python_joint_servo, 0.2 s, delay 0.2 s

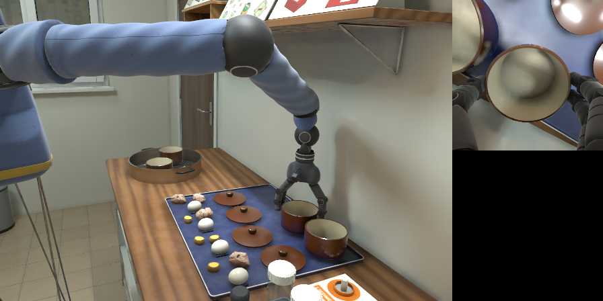R joints 100 55 -124 80 -65 9 14, 802 -595 76, 0 0 -100, -20 98 0, 124, tips 0 -72 178, 15 74 179, -15 75 180. Torso joints 788. Base. Camera -81 -1188 599, 64 71 -29, 74 -67 2
arm.servo_j([1.737, 0.964, -2.163, 1.398, -1.139, 0.161, 0.241])
arm.gripper.move(0.124)
arm.move_thumb(0.000, -0.072, 0.178)
arm.move_index(0.015, 0.074, 0.179)
arm.move_middle(-0.015, 0.075, 0.180)
torso.move(0.788)
base.move(0.000, 0.000, 0.000)

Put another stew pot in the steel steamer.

arm.servo_j([1.724, 0.964, -2.160, 1.395, -1.127, 0.155, 0.241])
arm.gripper.move(0.139)
arm.move_thumb(0.000, -0.082, 0.176)
arm.move_index(0.015, 0.079, 0.178)
arm.move_middle(-0.015, 0.079, 0.178)
